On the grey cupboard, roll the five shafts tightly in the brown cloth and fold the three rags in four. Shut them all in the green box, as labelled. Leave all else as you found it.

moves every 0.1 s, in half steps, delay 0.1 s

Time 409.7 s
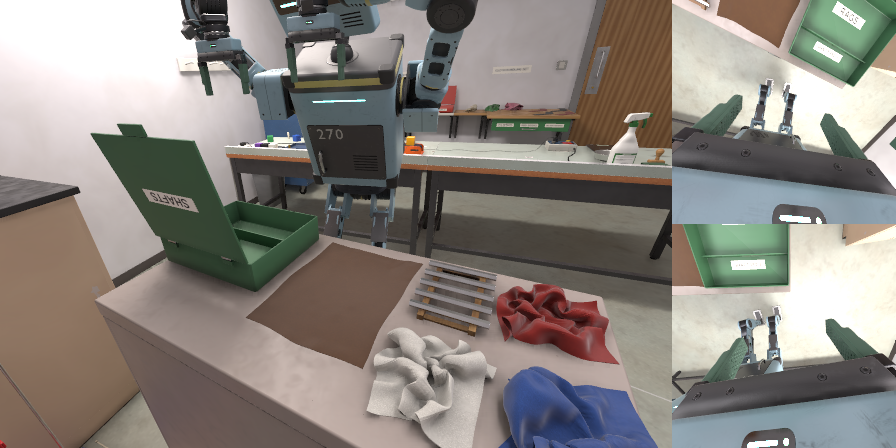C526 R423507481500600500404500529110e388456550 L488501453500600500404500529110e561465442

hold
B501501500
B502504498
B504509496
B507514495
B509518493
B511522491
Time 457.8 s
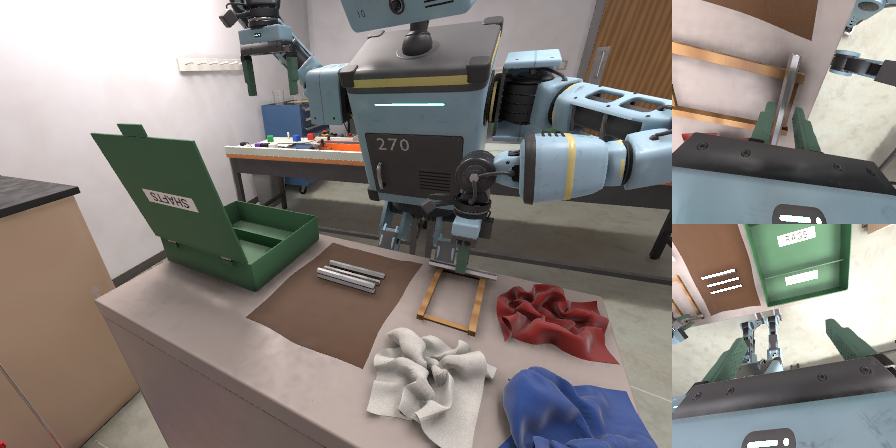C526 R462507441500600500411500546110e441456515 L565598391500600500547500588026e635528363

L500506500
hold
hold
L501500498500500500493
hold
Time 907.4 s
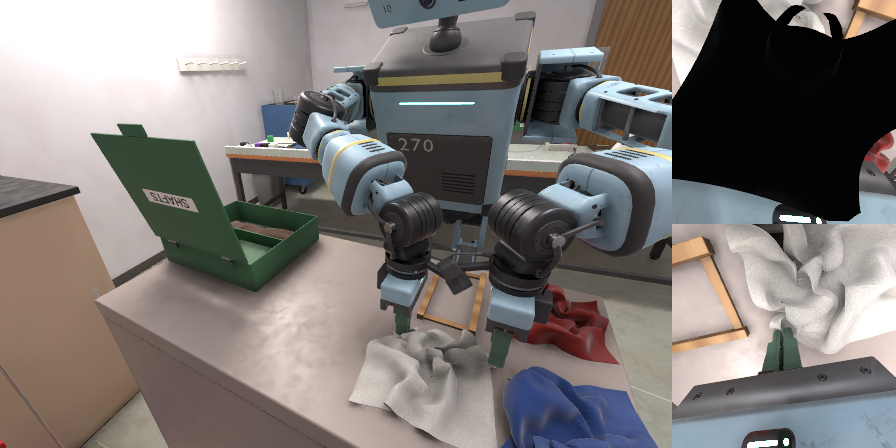C526 R525602351500600499452499412002e488519413 L558596333501600501548499588034e630525351

hold
L500502500
hold
hold
L500502500
hold
L500502500
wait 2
L501506498497500501496
L502510497496498502493
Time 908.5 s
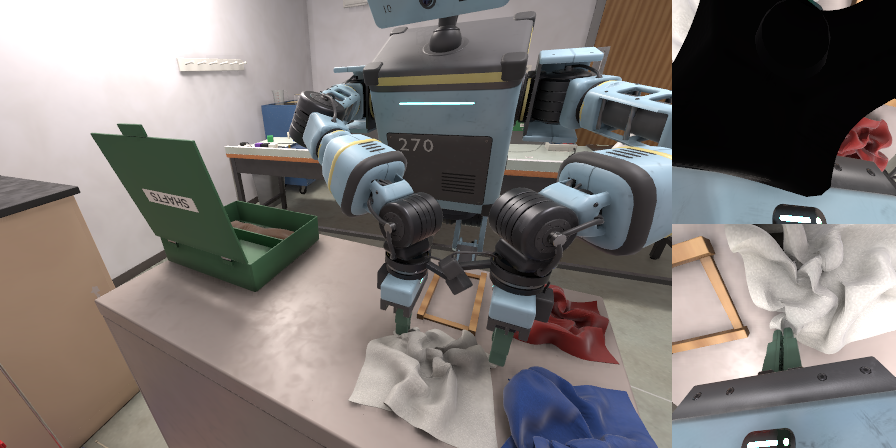C526 R525602351500600499452499412002e488519413 L558597333500600500548499588034e630525351

L502512497495498504500
L502510497495500504496
L502510497493500503500
L502510497493500503500
L501508498
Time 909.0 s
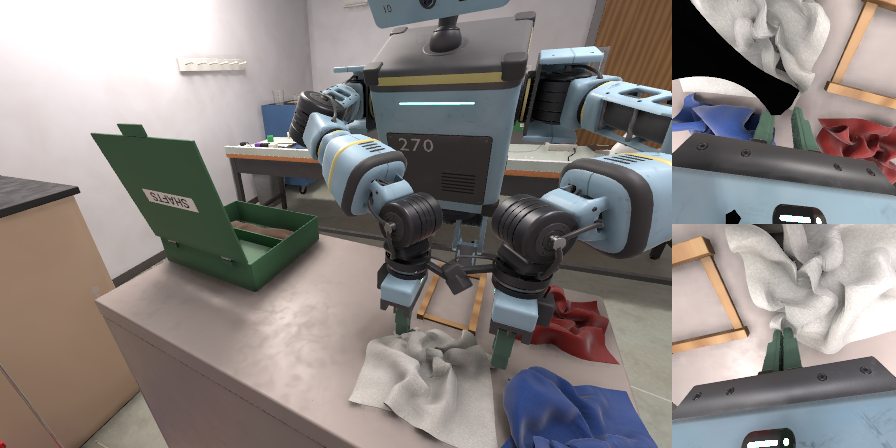C526 R525602351500600499452499412002e488519413 L559600332497600495547506588023e633527351

hold
L500500500
hold
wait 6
L499504497
L499506497
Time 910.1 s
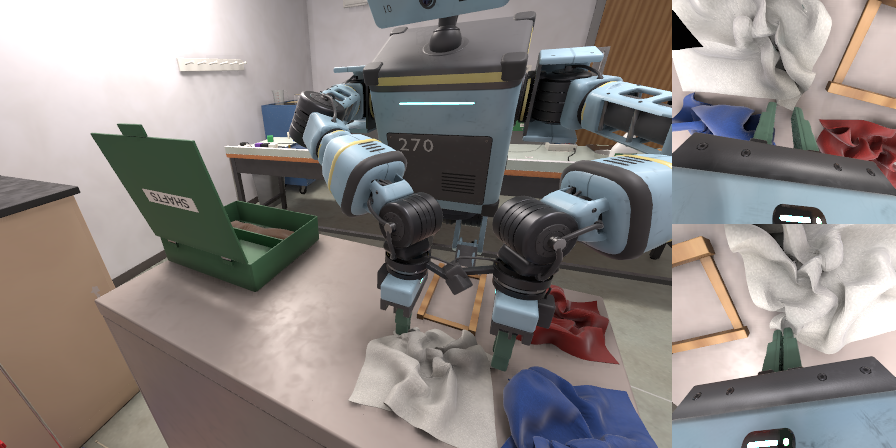C526 R525602351500600499452499412002e488519413 L559600332497600494547507588023e633527351

L500508500499500502500
L500508500
L500508500
hold
hold
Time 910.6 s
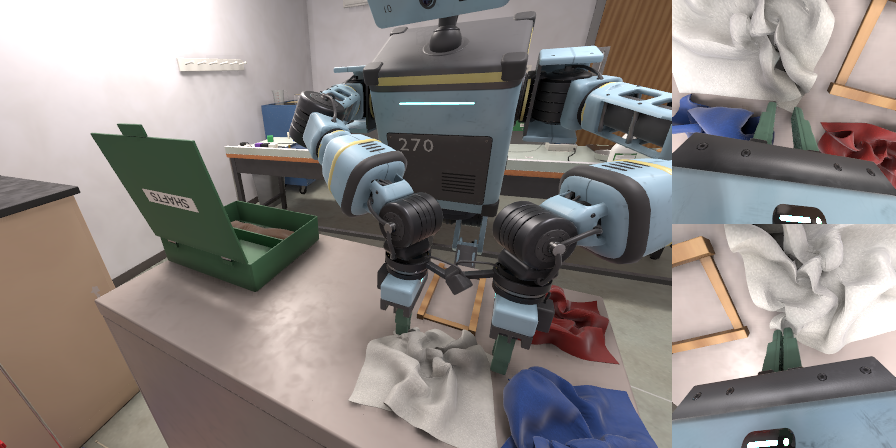C526 R525602351500600499452499412002e488519413 L559602332496600494547507588023e633528351

hold
L499502497
L499506497
L500508500
L500508500
L500510500
hold
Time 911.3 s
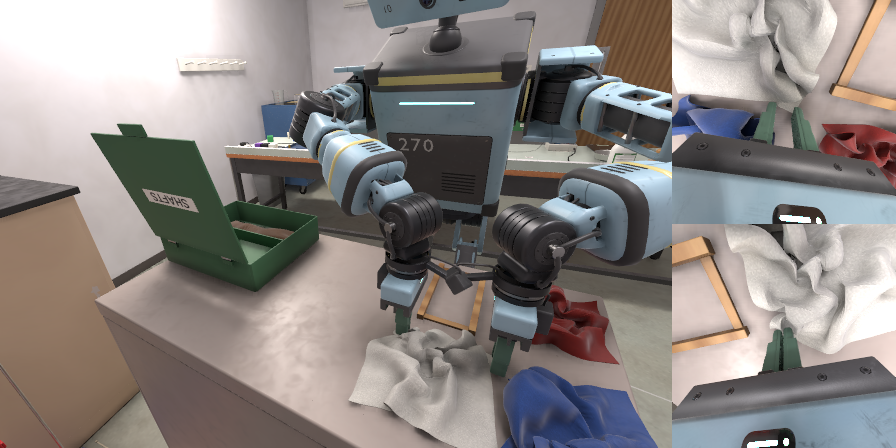C526 R525602351500600499452499412002e488519413 L559603332496600494547508588023e633528352

L500508500
hold
L500508500500500500496
hold
L499508497500500500497
hold
L499506497498500499497
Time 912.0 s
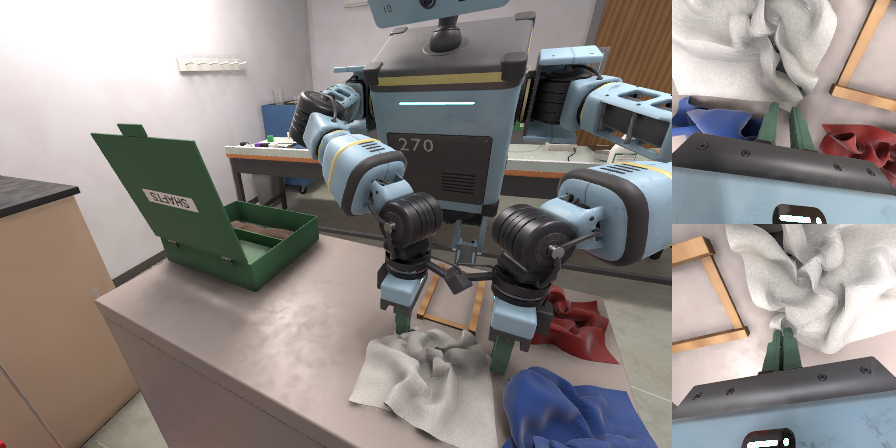C526 R525602351500600499452499412002e488519413 L558603331496600494547507588017e633528351

L498506496
L499508494500500500497
hold
L499506497500500500497
L500506496
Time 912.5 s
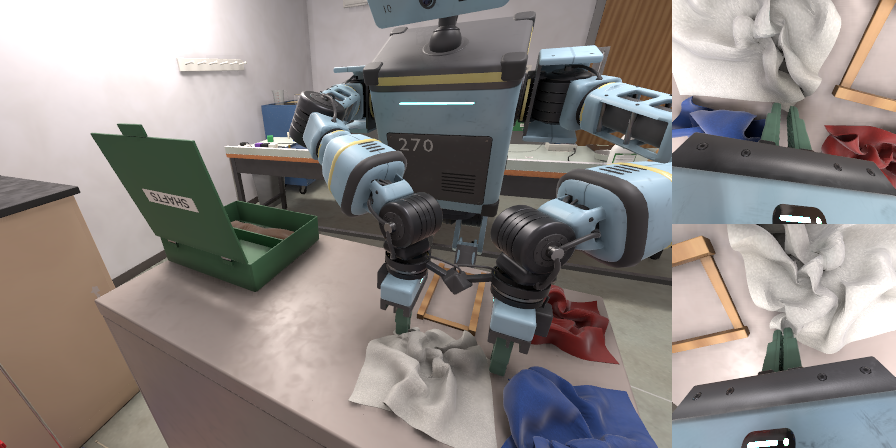C526 R525602351500600499452499412002e488519413 L558603331496600494547508588007e632528351

L500508496500500500503
hold
L499508497501500498497
L499508497501500498497
hold
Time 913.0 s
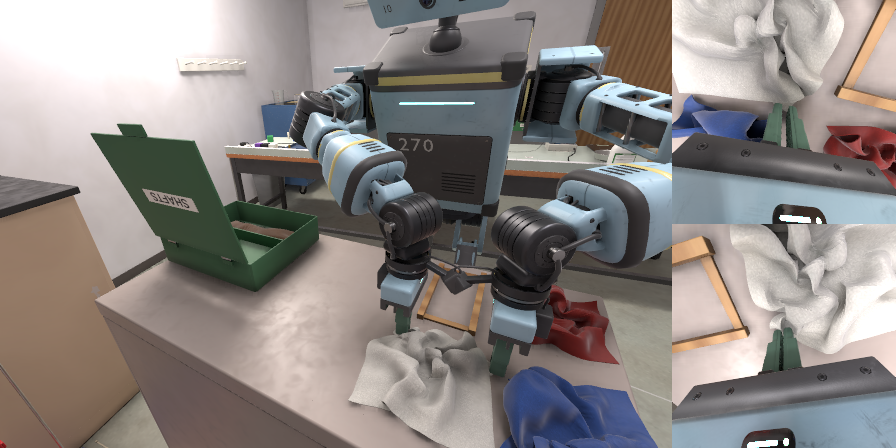C526 R525602351500600499452499412002e488519413 L558603330496600494547507588002e632528351

L499508497500500500506
L499508497
hold
L501508498500500500495
hold
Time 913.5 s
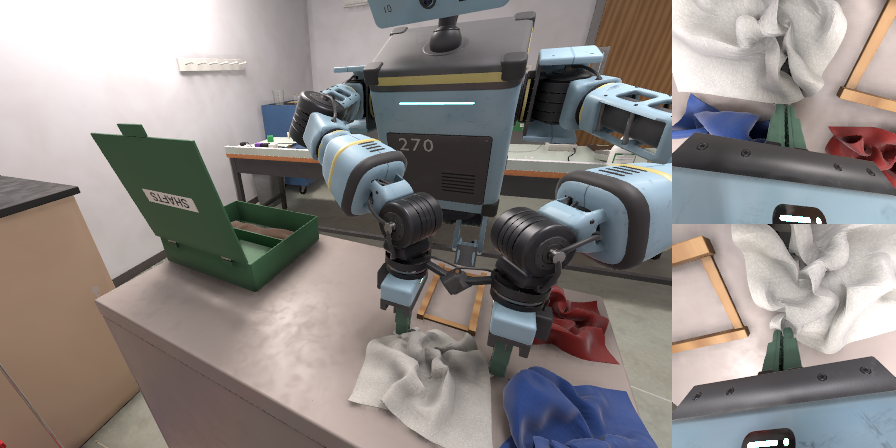C526 R525602351500600499452499412002e488519413 L557603329496600494547507588002e631529351

L501508498
hold
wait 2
L501500498501500498500
L503492499502500497500
L500484500502500497500
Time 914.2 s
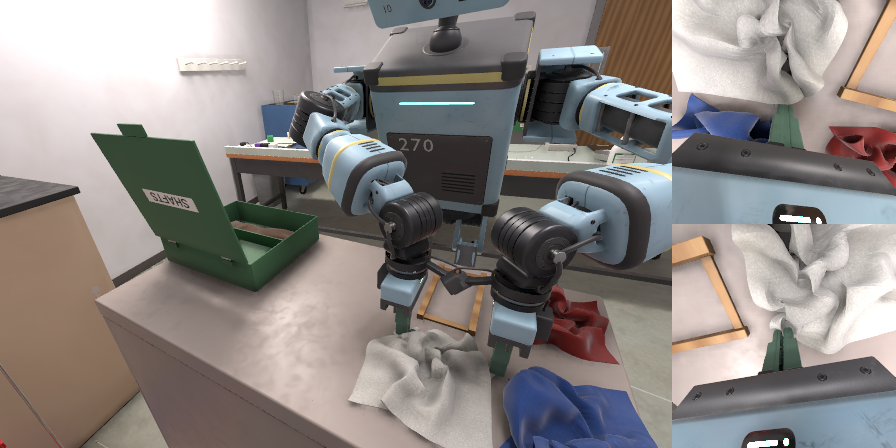C526 R525602351500600499452499412002e488519413 L557603329497600494547507588000e631528351

L500480500502500497500
L500482500504500498500
L498484499504500498500
L500490500
hold
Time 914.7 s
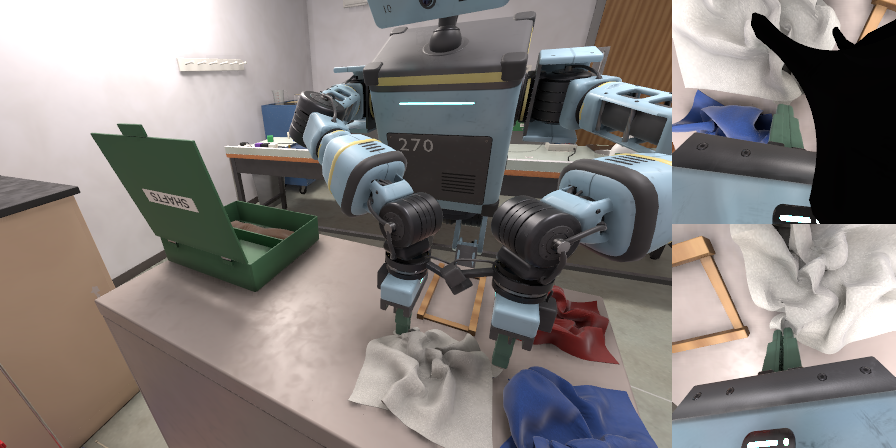C526 R525602351500600500452499412002e488519413 L557598329499600497548503588000e630526351

L501500498
hold
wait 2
L500504500
L500508500
L498512499503500499500
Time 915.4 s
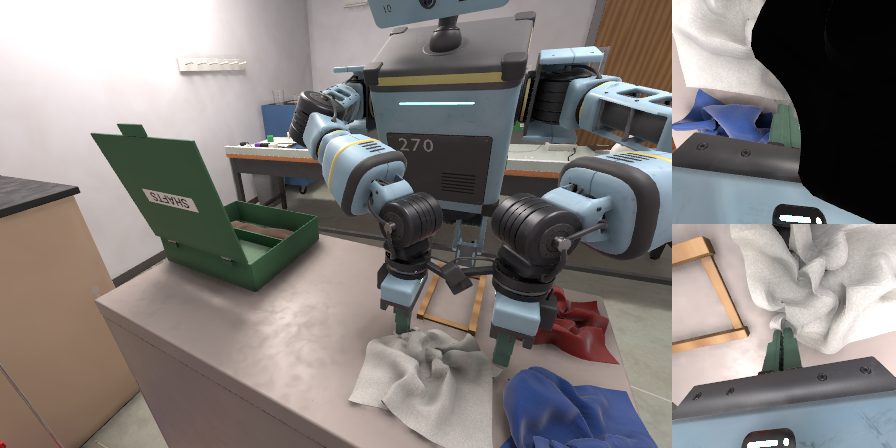C526 R525602351500600500452499412002e488519413 L558598329499600497548503588000e630527351

L497514501
L499512502503500499500
L500512500
L498512499503500499500
L500512500
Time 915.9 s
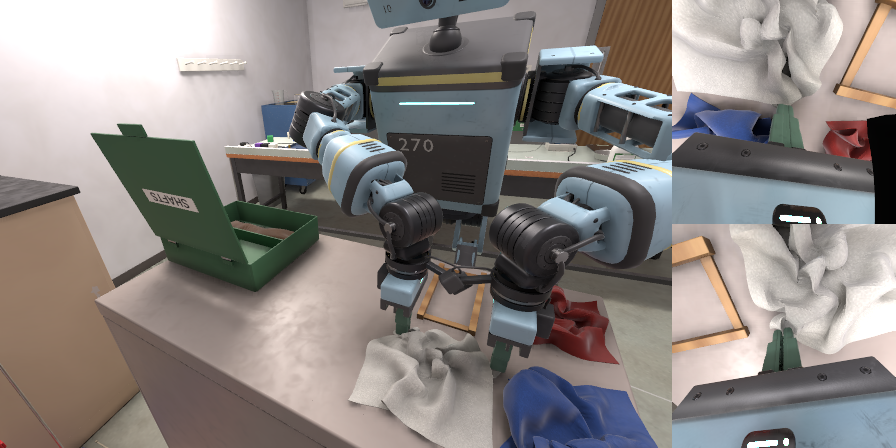C526 R525602351500600500452499412002e488519413 L557601329500600499548501588000e629528351

L500508500
L500504500501500498500
hold
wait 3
L498504499
hold
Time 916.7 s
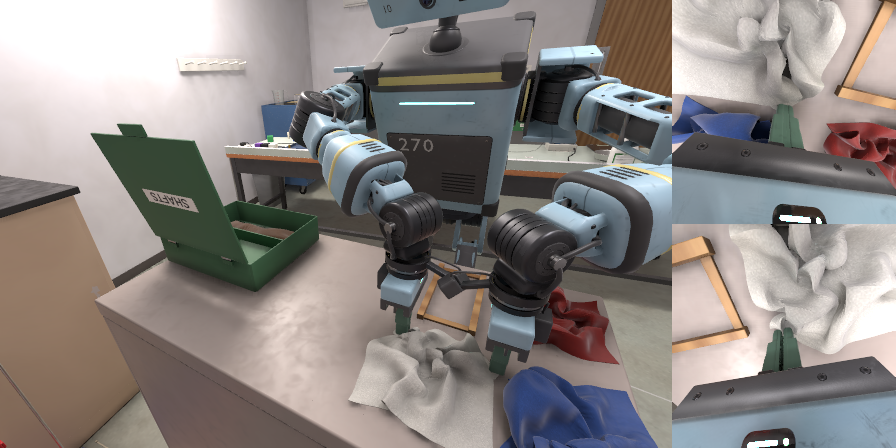C526 R525602351500600499452499412002e488519413 L557602330500600500548500588000e628529351

hold
L503504502
L507504507
L511504509
L511504509
